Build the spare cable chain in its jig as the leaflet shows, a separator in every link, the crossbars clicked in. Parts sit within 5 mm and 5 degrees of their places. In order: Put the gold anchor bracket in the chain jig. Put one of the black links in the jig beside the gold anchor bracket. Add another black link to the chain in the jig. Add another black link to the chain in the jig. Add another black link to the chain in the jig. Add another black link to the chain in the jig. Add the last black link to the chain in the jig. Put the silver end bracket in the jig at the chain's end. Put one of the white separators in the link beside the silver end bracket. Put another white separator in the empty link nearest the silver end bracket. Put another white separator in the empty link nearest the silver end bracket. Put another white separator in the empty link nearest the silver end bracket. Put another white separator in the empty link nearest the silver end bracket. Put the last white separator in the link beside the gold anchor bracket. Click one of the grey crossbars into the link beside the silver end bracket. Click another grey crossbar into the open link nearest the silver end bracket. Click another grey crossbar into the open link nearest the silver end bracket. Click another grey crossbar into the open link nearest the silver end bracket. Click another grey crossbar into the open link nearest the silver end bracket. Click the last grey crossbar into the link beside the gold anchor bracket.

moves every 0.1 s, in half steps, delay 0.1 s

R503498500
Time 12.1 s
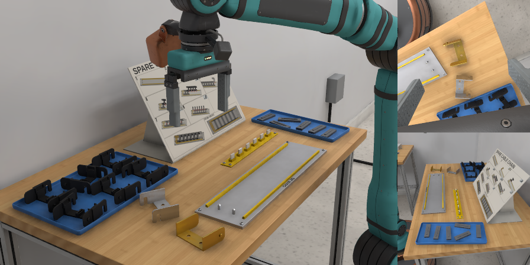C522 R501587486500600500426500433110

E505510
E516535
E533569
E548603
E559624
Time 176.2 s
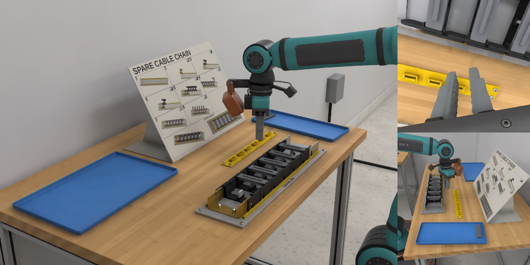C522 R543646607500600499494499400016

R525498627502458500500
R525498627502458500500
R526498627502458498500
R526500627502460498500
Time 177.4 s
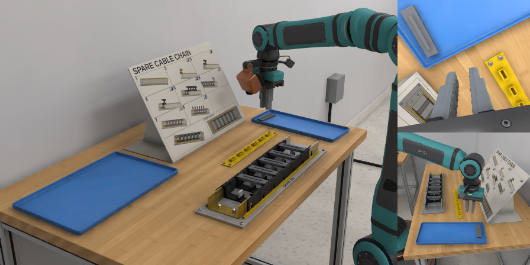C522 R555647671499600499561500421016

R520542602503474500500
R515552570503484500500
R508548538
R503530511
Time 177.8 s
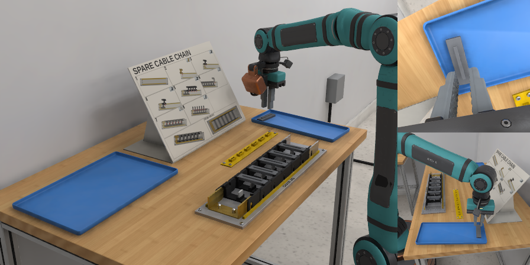C522 R558653686499600499571500430016

hold
R499502499500500500500
hold
hold
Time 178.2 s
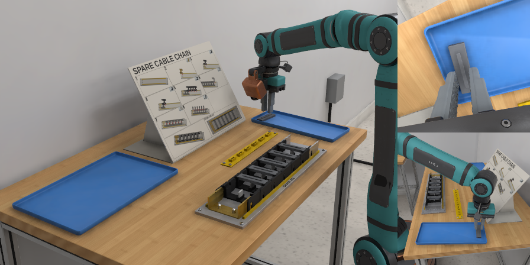C522 R558657688500600500572500431016

R501498499
hold
R500502497
R499508496
R499516496
R500522497
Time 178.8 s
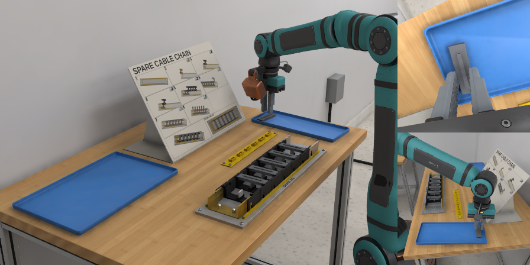C522 R558657688500600500572500431016

R501520499
R501514499
hold
hold
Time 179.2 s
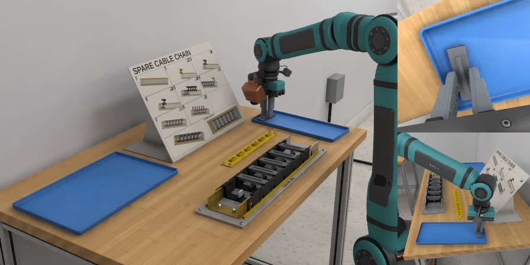C522 R558661688500600500572500431016

R499498499500500500484
hold
hold
hold
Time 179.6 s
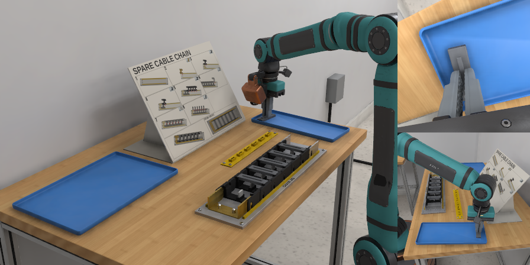C522 R558661688500600500572500431005

hold
R500484497
R500468494
R498442477500502500500
R491426453501506499500
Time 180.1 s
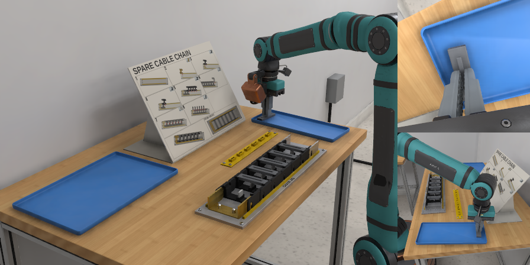C522 R558659688500600500572500431005

R481430418501516499500
R477448388500526500500
R472472370500534500500
R471484364499538501500
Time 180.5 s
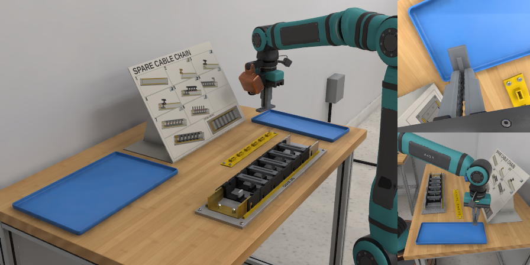C522 R556649677501600500566500425005

R469494363499540502500
R471498362499540502500
R471498362499540502500
R471498361499540502500
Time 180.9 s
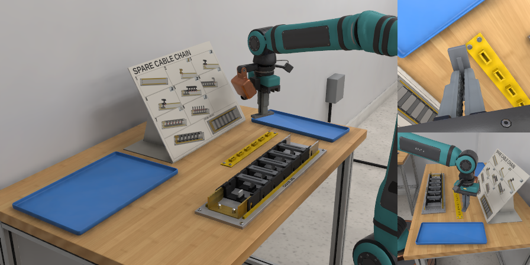C522 R550647654500600501548500412005

R470498362499542502500
R469500361497542501500
R470500362497542501500
R470500362498540501500
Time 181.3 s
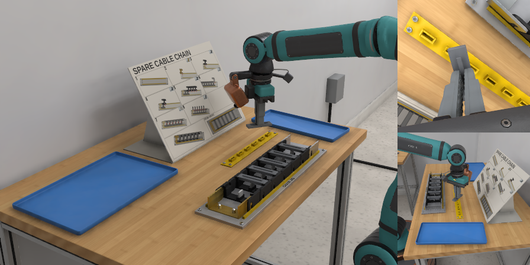C522 R546647634500600501528501404005

R470498362500540502500
R470498361500540502500
R470498361498540502500
R470498361498540502500
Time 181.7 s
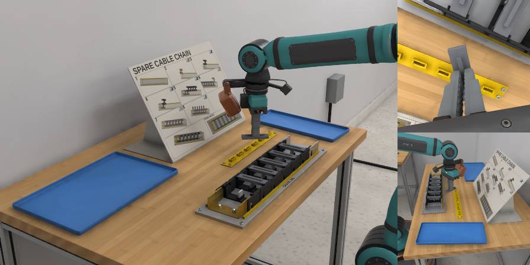C522 R540647607500600501502501400005

R470500363498542500500
R470500362498542500500
R469500361498542500500
R470498361496540501500
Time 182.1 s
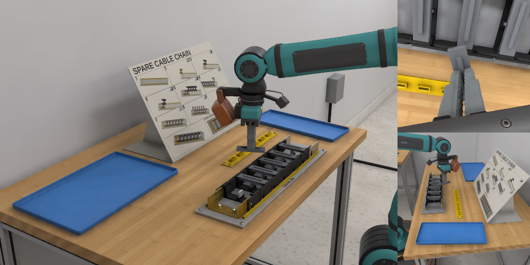C522 R535647584500600501478501403005

R471498360498540501500
R471500360498538501500
R470502363498534501500
R472506371498526501500
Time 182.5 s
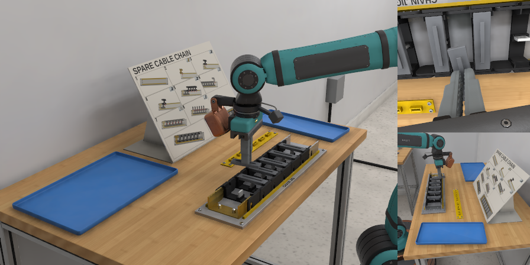C522 R530647561500600501455501410005

R478512400498516501500
R486518431498508501500
R493514464
hold
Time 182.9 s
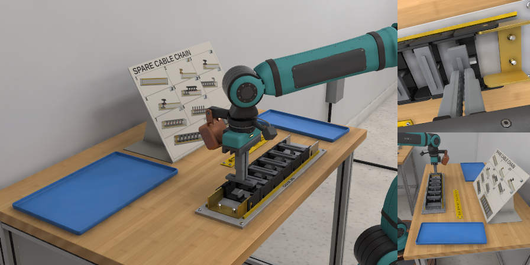C522 R526649544500600501445501416005

hold
hold
R502502499
R502504499499502498500
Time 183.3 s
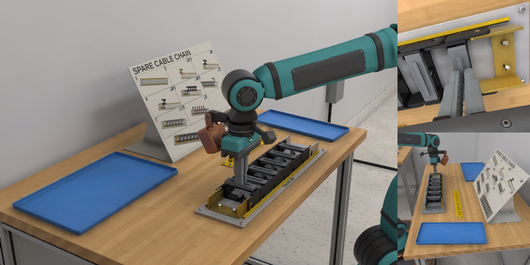C522 R525650541500600500445500417005

R502510499
R502514499
R502520499
R503522501
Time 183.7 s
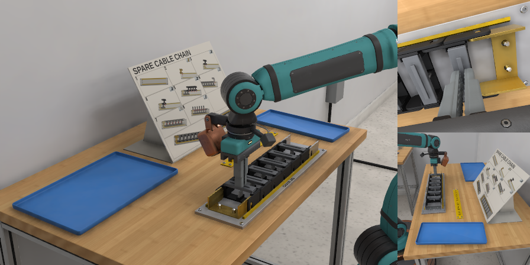C522 R525652541501600500444500417005

R503522501
R502522499
R502522499500500500500
R502520499
R502508499
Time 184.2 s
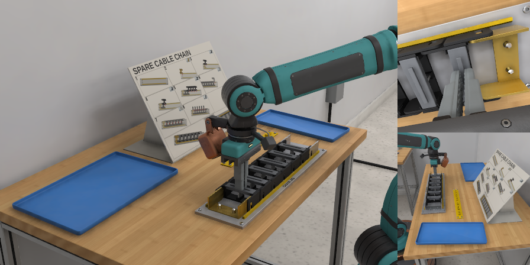C522 R525654541500600500444500417005

R502496499
R502494499
hold
hold
hold
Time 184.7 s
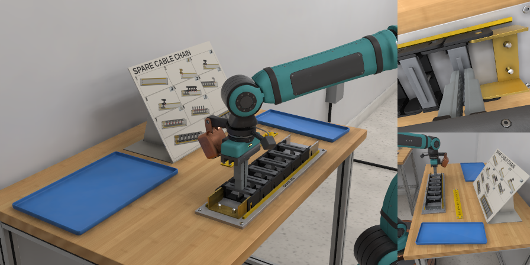C522 R525653541500600500444500417005

R502498499
R502502499500500500511
hold
hold
hold
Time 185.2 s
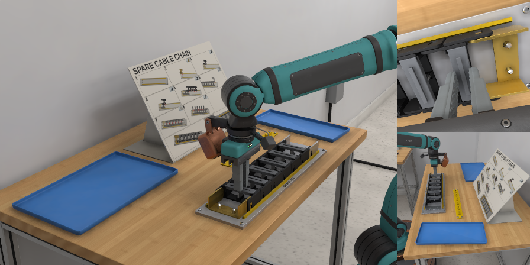C522 R525654541500600500444500417016

R503498501
R503488501
R502474499
R502454499
R502440499
R503420501
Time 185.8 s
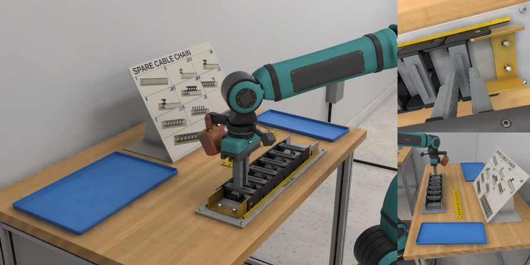C522 R525650541500600500444500417016

R504404502
R507392507
R513390515500500500540
R524400532500500500540
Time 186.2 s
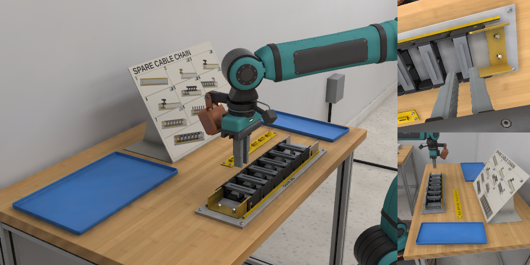C522 R526636542500600500444500417016

R533418545500500500540
R533454545500500500530
R526486535
R515504519
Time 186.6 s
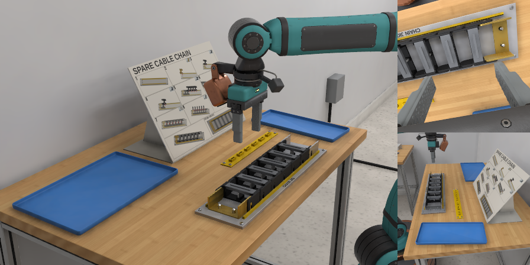C522 R530621548500600499444499417079

hold
hold
R502500499
hold
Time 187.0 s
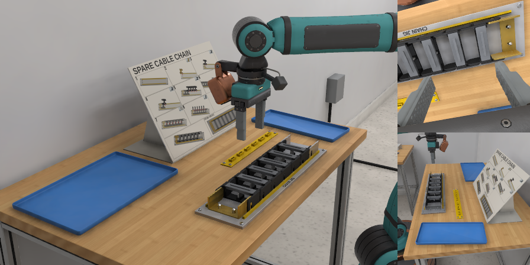C522 R531622551500600499444500417080

hold
hold
hold
hold
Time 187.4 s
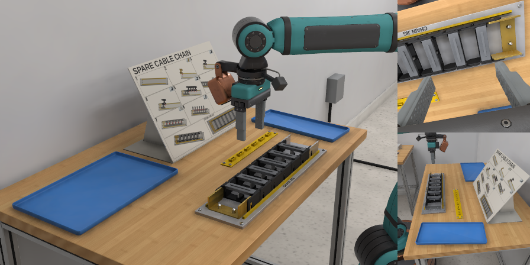C522 R531622551500600500444500417080

hold
hold
hold
hold
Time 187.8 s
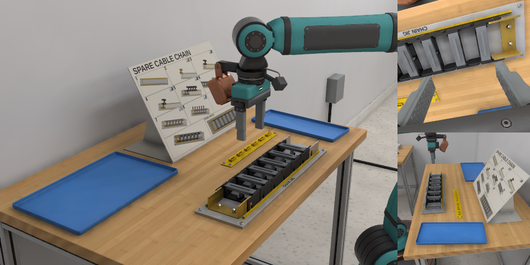C522 R531622551500600500444500417080

done
